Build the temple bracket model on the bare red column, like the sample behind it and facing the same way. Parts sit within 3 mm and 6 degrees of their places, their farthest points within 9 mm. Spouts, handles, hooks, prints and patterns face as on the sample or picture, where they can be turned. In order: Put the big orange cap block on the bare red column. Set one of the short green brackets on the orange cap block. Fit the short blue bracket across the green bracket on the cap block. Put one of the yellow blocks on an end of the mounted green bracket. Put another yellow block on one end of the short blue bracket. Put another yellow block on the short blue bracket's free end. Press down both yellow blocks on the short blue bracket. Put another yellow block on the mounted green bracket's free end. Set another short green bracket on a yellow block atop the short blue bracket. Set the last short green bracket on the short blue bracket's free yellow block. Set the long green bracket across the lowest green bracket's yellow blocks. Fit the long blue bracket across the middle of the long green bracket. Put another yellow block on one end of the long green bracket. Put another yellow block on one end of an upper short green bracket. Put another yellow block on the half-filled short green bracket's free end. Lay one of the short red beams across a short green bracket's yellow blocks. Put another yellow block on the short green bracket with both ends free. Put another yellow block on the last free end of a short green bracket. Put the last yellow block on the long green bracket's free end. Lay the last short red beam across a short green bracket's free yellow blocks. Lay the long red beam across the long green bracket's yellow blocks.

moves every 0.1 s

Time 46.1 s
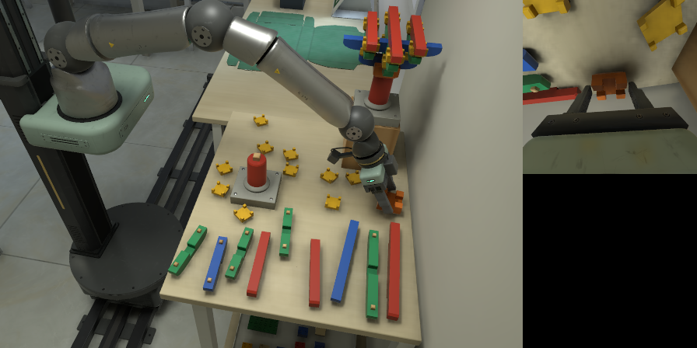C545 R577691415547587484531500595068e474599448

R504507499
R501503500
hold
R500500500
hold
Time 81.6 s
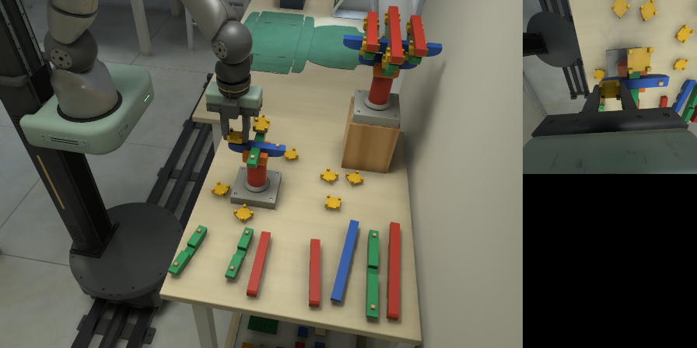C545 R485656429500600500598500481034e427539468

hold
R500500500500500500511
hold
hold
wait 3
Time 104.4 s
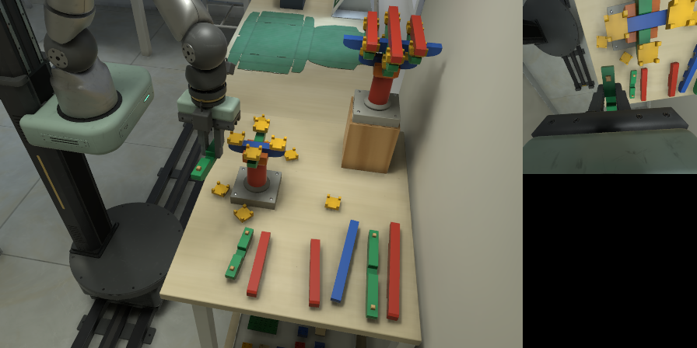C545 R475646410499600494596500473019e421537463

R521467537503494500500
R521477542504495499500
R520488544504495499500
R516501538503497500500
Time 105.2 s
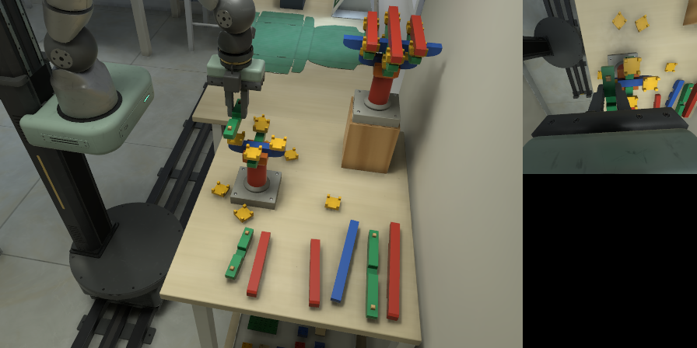C545 R486644435500600500598500481019e419535470

hold
R500499499
hold
R500502500
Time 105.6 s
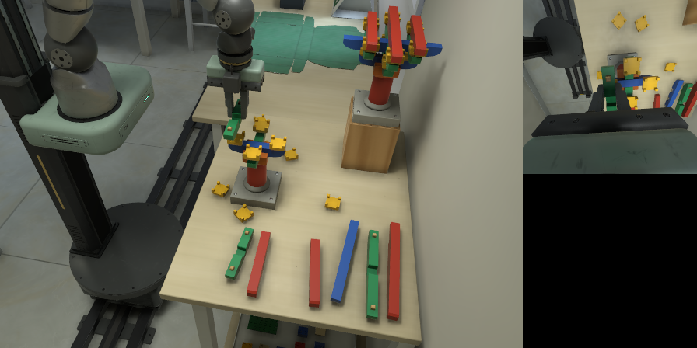C545 R486644435500600500598500481019e418535470

R500510500
R500518500
R500517500
R500511500
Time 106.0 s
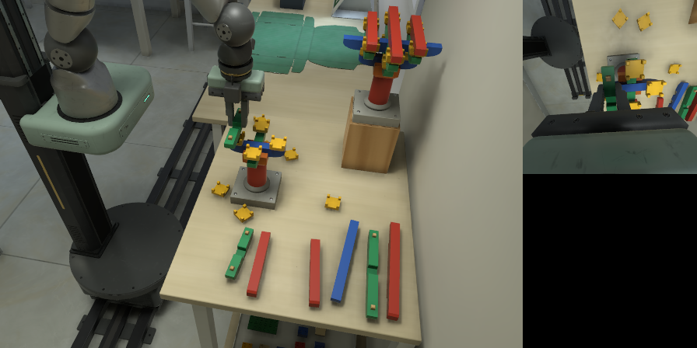C545 R486650435500600500598500481019e422537469

R500508500
R499507500
R499504500
hold
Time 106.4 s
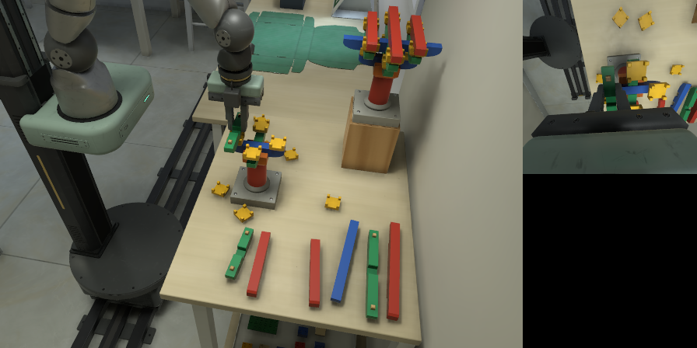C545 R486653435500600500598500481019e423537469

hold
R500500500500500500512
hold
hold
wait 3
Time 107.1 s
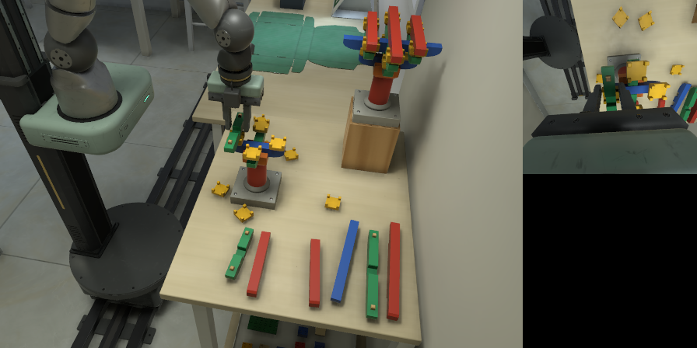C545 R486653435500600500598500481031e423537469

R500489500
R501478499
R504476497500503500500
R508480495500506501500
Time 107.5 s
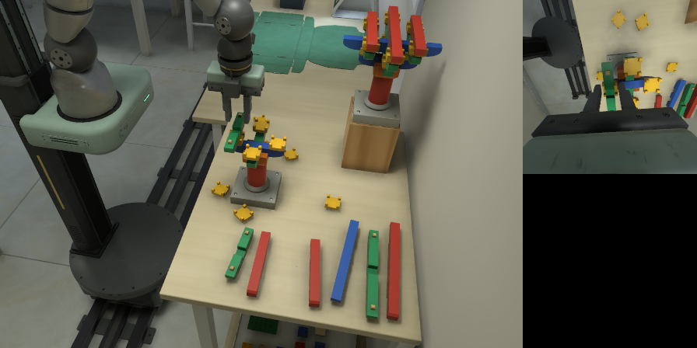C545 R486646434500600500598500481031e420536469

R508487495500505501500
R506493495500503500500
R504497497
R501499499
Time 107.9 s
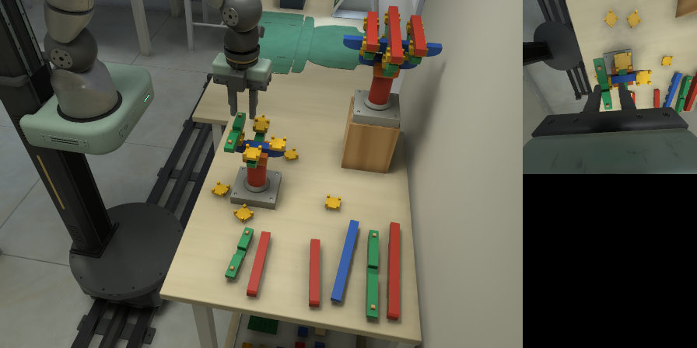C545 R489641432500600500597500474031e421536469

hold
hold
B500497500
B500487500
B501473500
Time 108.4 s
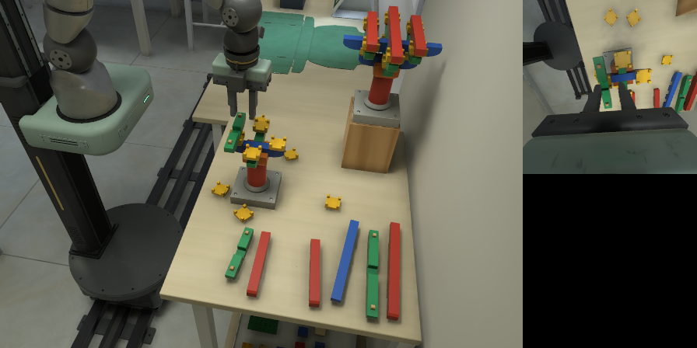C545 R489641431500600500597500474031e420536467

B501460500
B500451500
B501444500
B502441500
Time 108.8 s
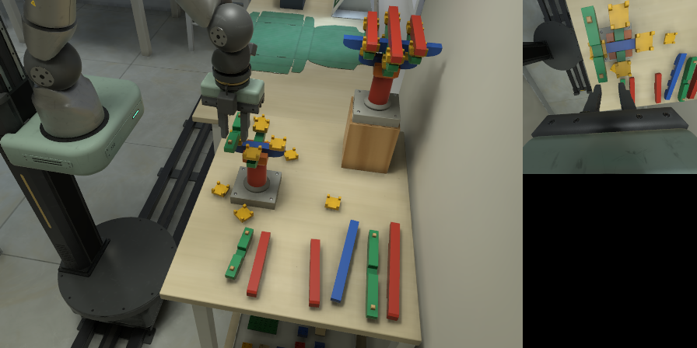C545 R485641410500600500597500474031e416536447

B501441501
B500445501
B501452500
B501462500
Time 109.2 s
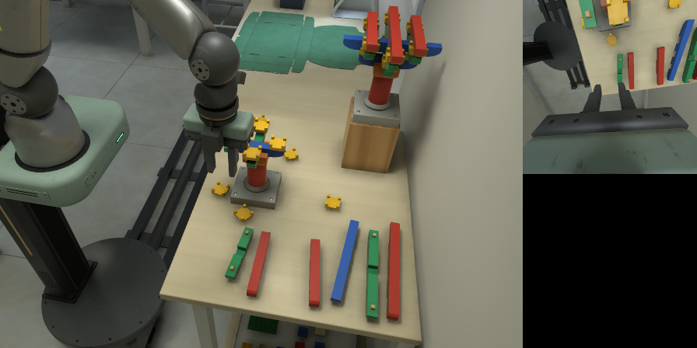C545 R481641388500600500597500474031e412536422

B500475500
B500488500
hold
hold
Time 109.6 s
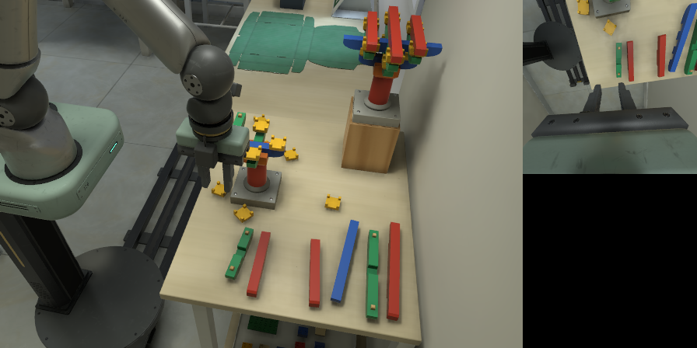C545 R479641378500600500597500474031e410536415

hold
hold
hold
R502512498
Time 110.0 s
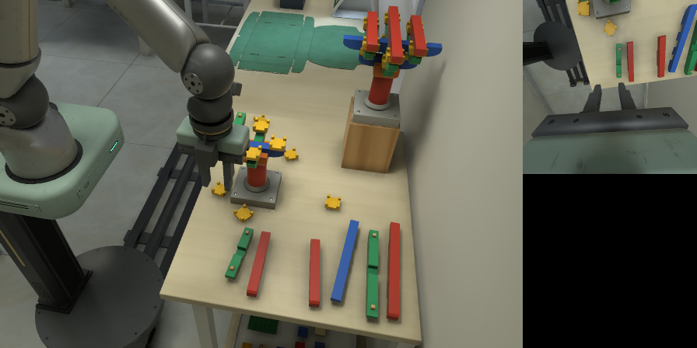C545 R479641379500600500597500474031e411536416

R505525496
R507536494500501500500
R508543493500502500500
R509547492
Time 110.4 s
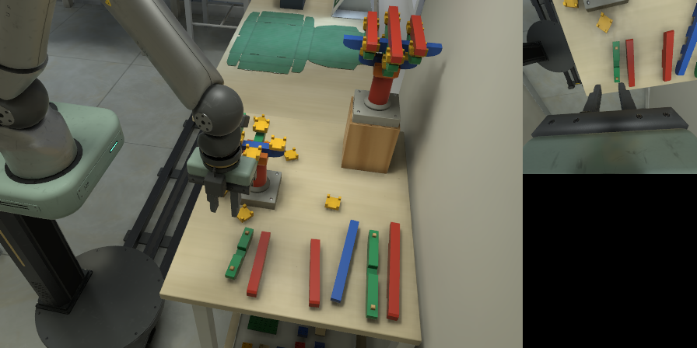C545 R482659376499600500596501473031e421541413

R509547492500501500500
R508545493500502499500
R507543494
R505537496
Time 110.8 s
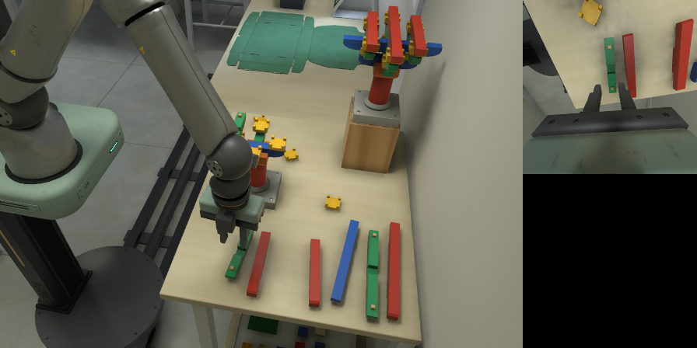C545 R486679373500600500596500471031e435551408

R503530497500501500500
R501520499
R500512500
R499505500
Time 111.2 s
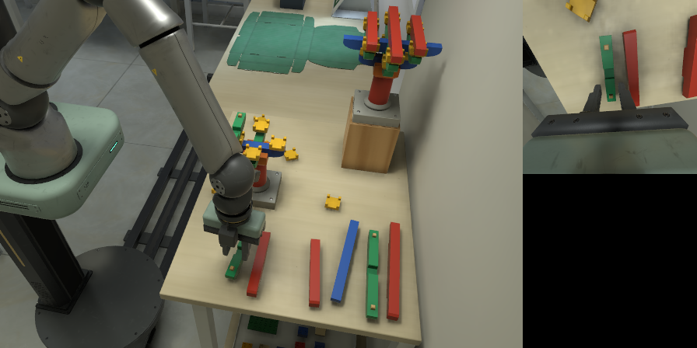C545 R486686372500600500595500470031e441557405

hold
hold
hold
hold
R501507500
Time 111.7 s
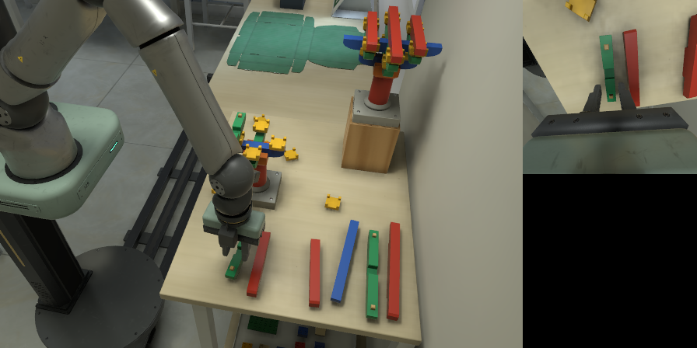C545 R486687372500600500595500470031e441557405

R501514501
R500514501
R500511500
R500508500
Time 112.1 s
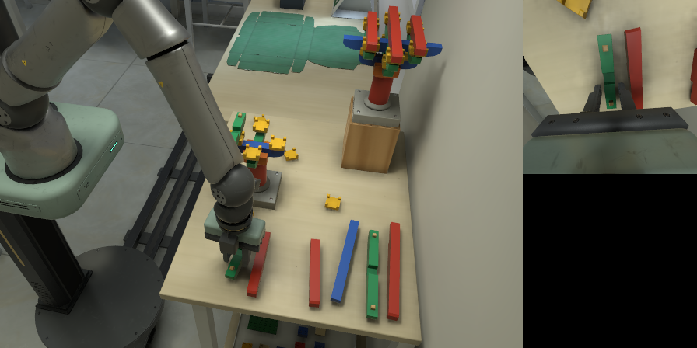C545 R486693372500600500595500470031e444560404

R500506500
hold
hold
hold
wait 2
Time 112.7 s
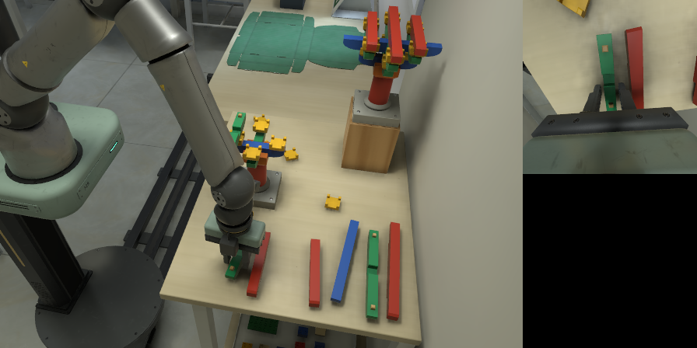C545 R486694372500600500595500470031e444561403

R500500500500500500469
hold
hold
hold
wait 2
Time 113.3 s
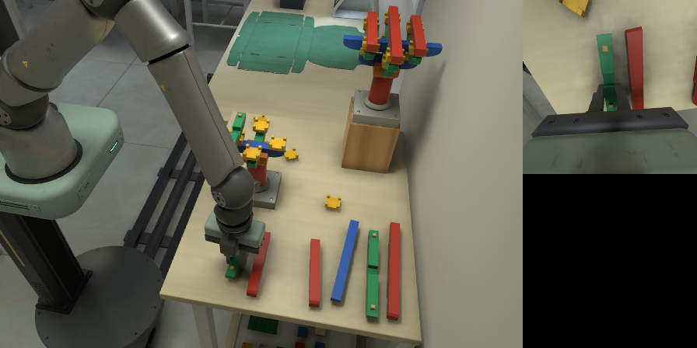C545 R486694372500600500595500470019e444561403

R500486501
R499471503
R496459508500499500500
R495453512
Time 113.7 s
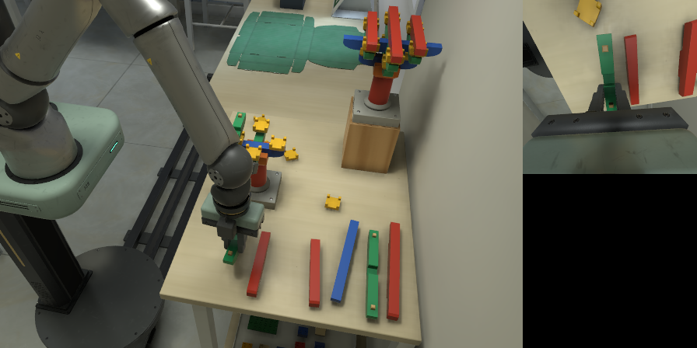C545 R485680375500600500596500471019e438554407

R495449514500498500500
R496450515500498501500
R499450516500498501500
R502450517500498500500
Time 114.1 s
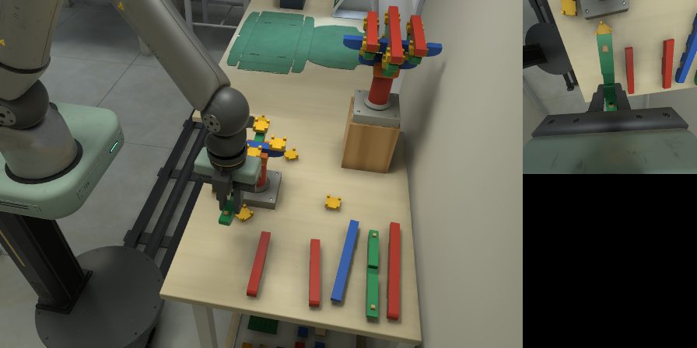C545 R484657382500600500597500474019e424543415

R509453518500498500500
R517457521500498501500
R525465527500498501500
R529474533500497500500
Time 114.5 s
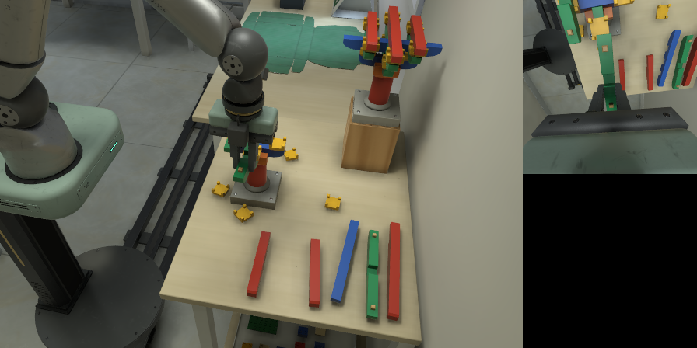C545 R493639393499600500597501477019e417539420

R529483540
R526490544501498499500
R523496545501498499500
R521502542500498500500
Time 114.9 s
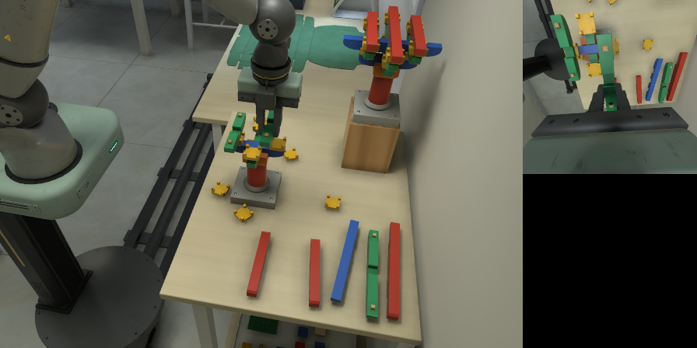C545 R503635409500600500598500480019e421541425

R515512533
R509519521
R504517510
R502513503
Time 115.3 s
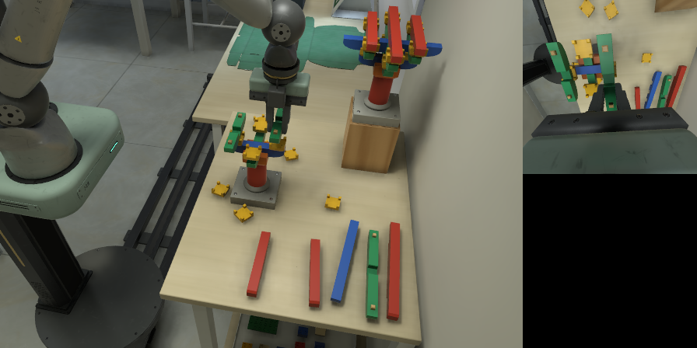C545 R507642420500600500598500481019e426544429

R500507500
hold
hold
R500509499500500499500
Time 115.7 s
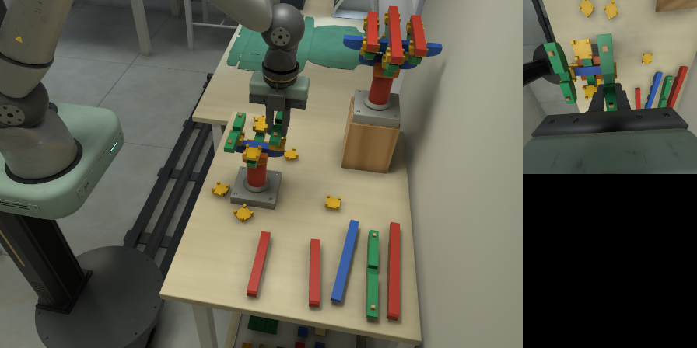C545 R507644420500600500598500481019e427545429

R499518498
R500517499
R500511500
R500508500
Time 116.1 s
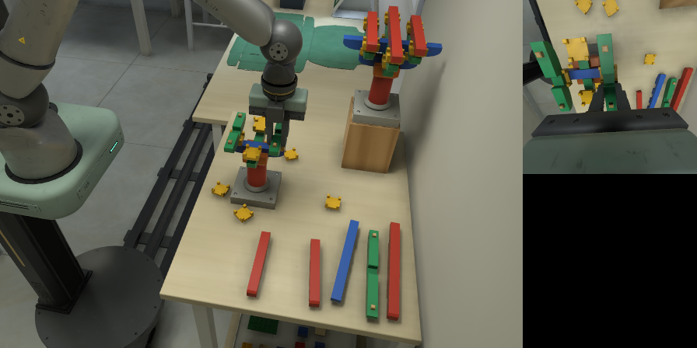C545 R507651420500600500598500481019e429546430

R500507500
hold
hold
hold
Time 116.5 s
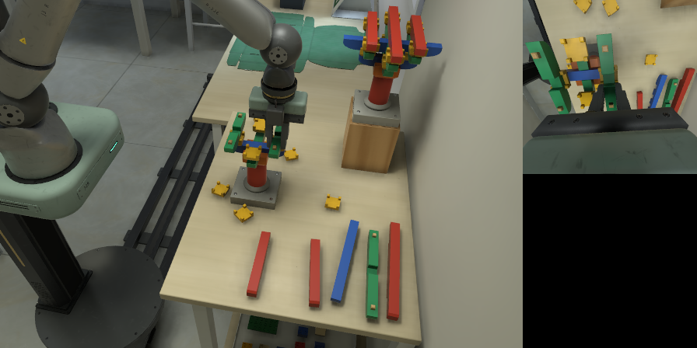C545 R507652420500600500598500481019e430547430

R500500500500500500512
hold
hold
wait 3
R500487500
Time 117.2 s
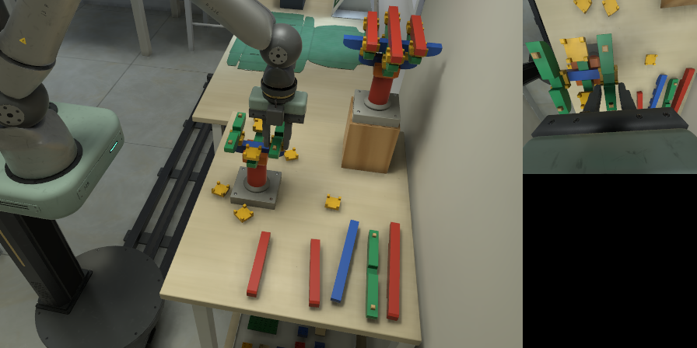C545 R507652420500600500598500481031e430547430

R502475498
R508473491
R517479482500500500500
R527492473499500499500
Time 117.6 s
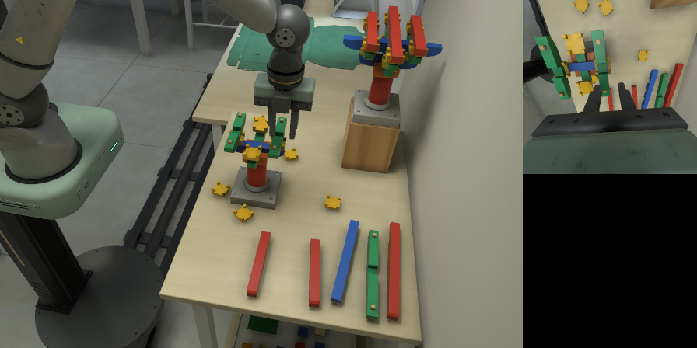C545 R510643417501600500598499481031e429546428

R534505467
R537516466499500498500
R536521467499500497500
R535525468499500497500
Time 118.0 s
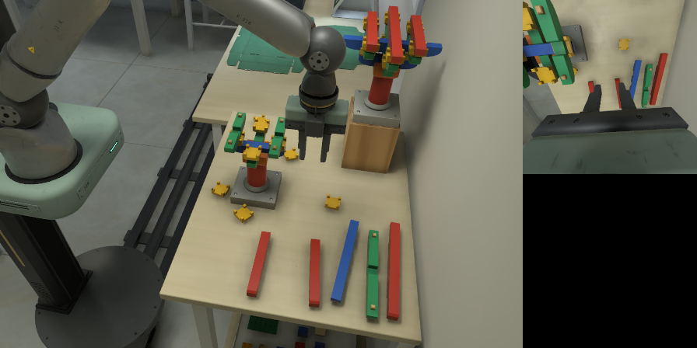C545 R527647401503600498598496481031e443557422

R535528468499500497500
R534529469500501496500
R533530470500501496500
R532532469499500496500
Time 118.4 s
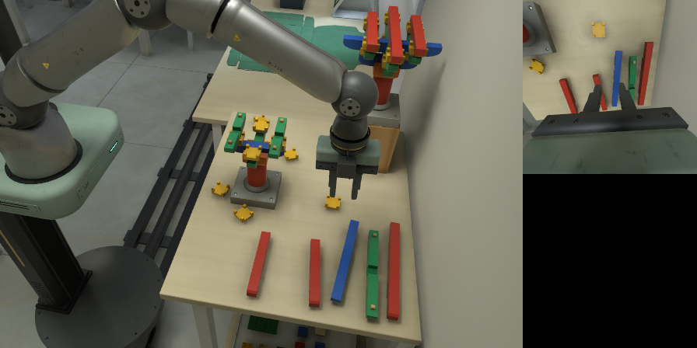C545 R542660387507600498598492480031e456573414

R531533470499500496500
R529534472500500496500
R527536474
R521535480
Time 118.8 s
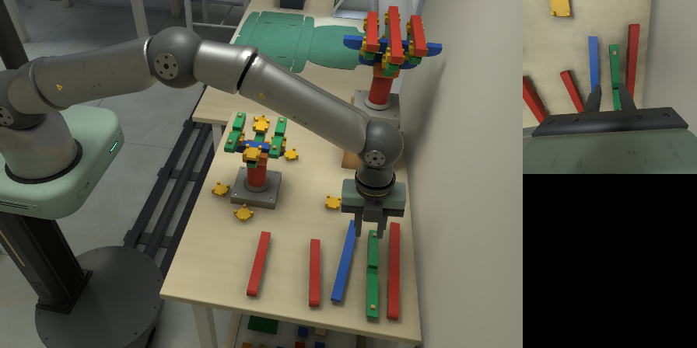C545 R553673376511599498597488480031e465595404

R514531487
R507522493
R503514498
R501507500
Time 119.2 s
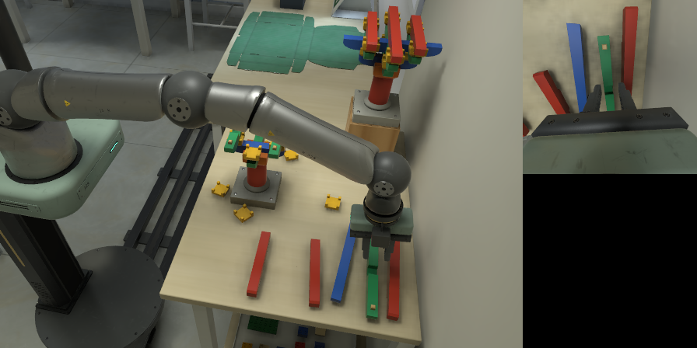C545 R559685371512599498597488480031e467609400

hold
hold
hold
hold
R500508500
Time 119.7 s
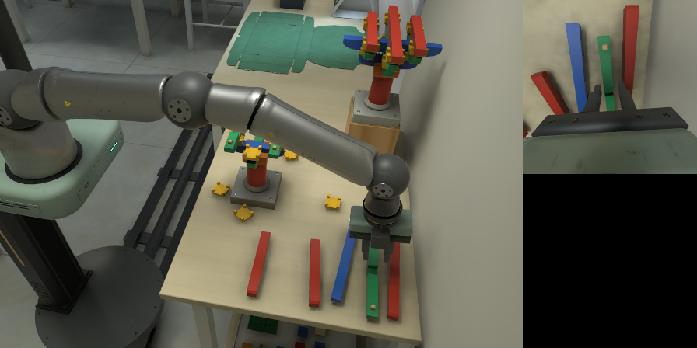C545 R559686371512599498597488480031e467610400

R500516500
R500517500
R499513500
R499509500
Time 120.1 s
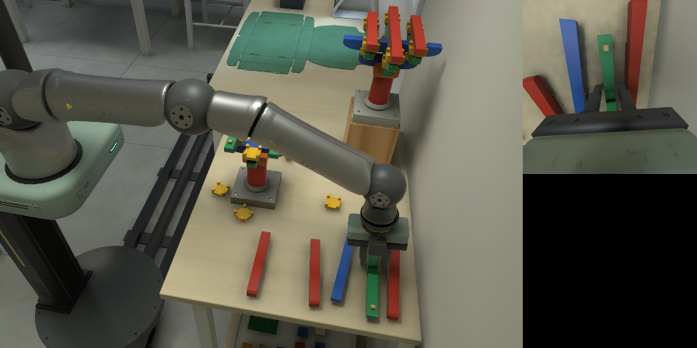C545 R558692371512599498597488480031e468613400

R500506500
R501503500
hold
hold
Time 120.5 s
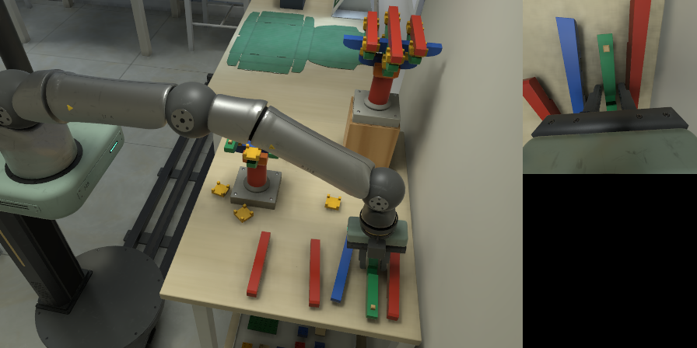C545 R559694371512599498597488480031e468614400

hold
R500500500500500500469
hold
hold
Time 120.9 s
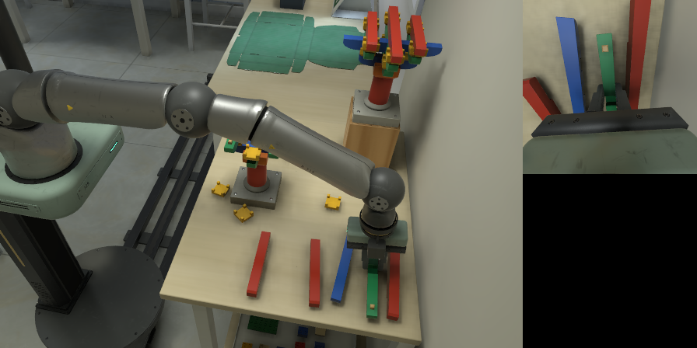C545 R559694371512599498597488480020e468614400

hold
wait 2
R499486500
R498471502
R491460510
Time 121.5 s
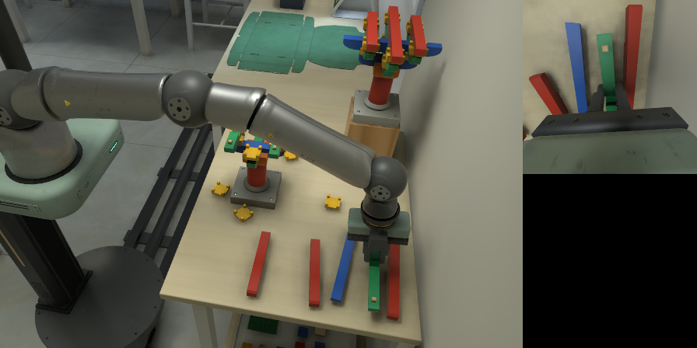C545 R558686371512599498597487480020e467609400

R482459518
R475458525500500501500
R472462528501500502500
R471465530501500503500
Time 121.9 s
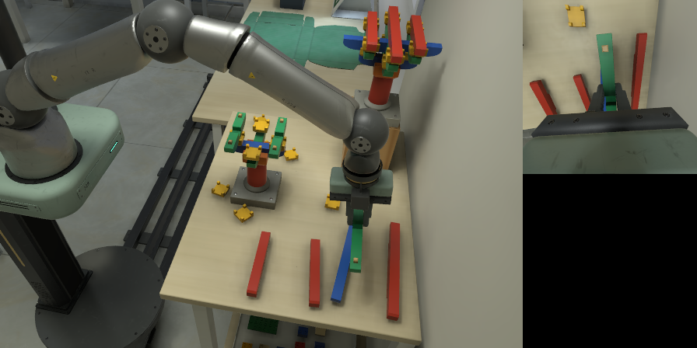C545 R548670381512599498597488480020e460582409

R470466530
R469467531501500502500
R468468532501500503500
R469469532500499503500
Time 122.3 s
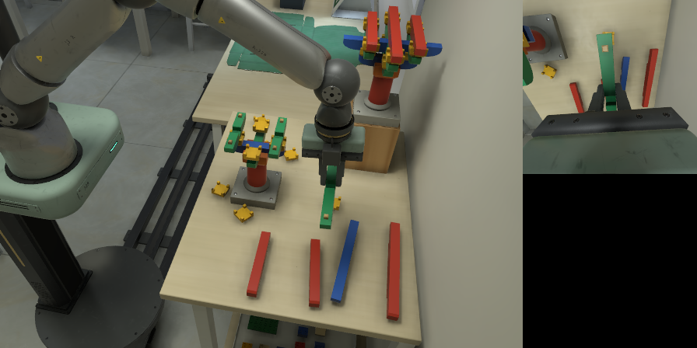C545 R534655395509600499598491480020e448563418

R469470533500499503500
R468471533501500503500
R467473534501500503500
R466475535500500503500
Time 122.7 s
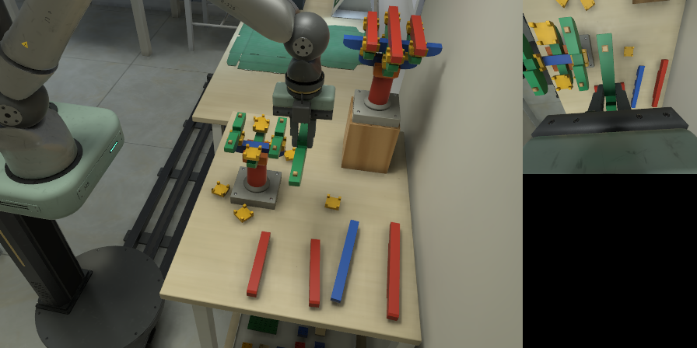C545 R518641411505600500598495481020e435550426

R465478536500500503500
R464486537500500503500
R465495536500499503500
R470506530
